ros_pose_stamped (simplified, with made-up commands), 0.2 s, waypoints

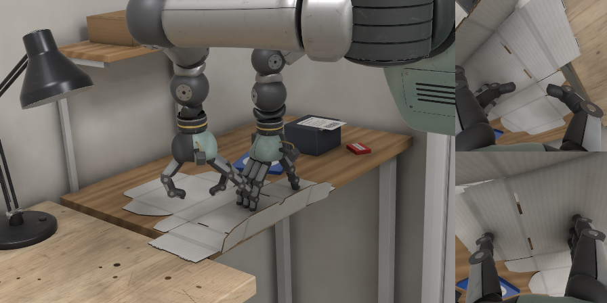R 564 -139 18, 2 0 -100, 19 98 0, 126, tips 0 -76 145, 23 74 147, 0 74 147, -23 74 146. L 588 75 78, 3 -3 -100, 67 75 0, 48, tips 0 34 129, 23 -102 129, 0 -32 130, -23 -102 129. Base. Camera -353 1012 616, 64 -70 -32, -75 -66 -6
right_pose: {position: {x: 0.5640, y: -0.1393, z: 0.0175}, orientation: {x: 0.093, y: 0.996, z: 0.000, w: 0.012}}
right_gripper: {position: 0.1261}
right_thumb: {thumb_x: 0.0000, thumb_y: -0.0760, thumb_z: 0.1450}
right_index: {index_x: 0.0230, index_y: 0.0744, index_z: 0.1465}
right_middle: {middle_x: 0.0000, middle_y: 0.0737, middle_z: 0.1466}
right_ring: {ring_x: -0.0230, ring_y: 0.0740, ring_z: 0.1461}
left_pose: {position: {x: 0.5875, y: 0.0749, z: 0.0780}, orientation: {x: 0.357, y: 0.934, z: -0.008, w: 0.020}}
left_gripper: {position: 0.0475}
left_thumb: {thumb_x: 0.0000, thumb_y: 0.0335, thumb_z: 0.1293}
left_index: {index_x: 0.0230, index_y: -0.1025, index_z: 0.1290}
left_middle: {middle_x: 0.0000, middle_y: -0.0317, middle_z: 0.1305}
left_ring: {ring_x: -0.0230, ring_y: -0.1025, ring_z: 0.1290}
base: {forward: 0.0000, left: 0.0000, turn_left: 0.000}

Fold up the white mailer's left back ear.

right_pose: {position: {x: 0.5601, y: -0.1416, z: 0.0082}, orientation: {x: 0.085, y: 0.996, z: -0.014, w: 0.009}}
right_gripper: {position: 0.1174}
right_thumb: {thumb_x: 0.0000, thumb_y: -0.0730, thumb_z: 0.1466}
right_index: {index_x: 0.0230, index_y: 0.0627, index_z: 0.1505}
right_middle: {middle_x: 0.0000, middle_y: 0.0715, middle_z: 0.1482}
right_ring: {ring_x: -0.0230, ring_y: 0.0745, ring_z: 0.1462}
left_pose: {position: {x: 0.6175, y: 0.0958, z: 0.0660}, orientation: {x: 0.217, y: 0.976, z: -0.029, w: 0.012}}
left_gripper: {position: 0.0471}
left_thumb: {thumb_x: 0.0000, thumb_y: 0.0342, thumb_z: 0.1296}
left_index: {index_x: 0.0230, index_y: -0.1027, index_z: 0.1288}
left_middle: {middle_x: 0.0000, middle_y: -0.0311, middle_z: 0.1312}
left_ring: {ring_x: -0.0230, ring_y: -0.1027, ring_z: 0.1288}
base: {forward: 0.0001, left: 0.0000, turn_left: 0.000}
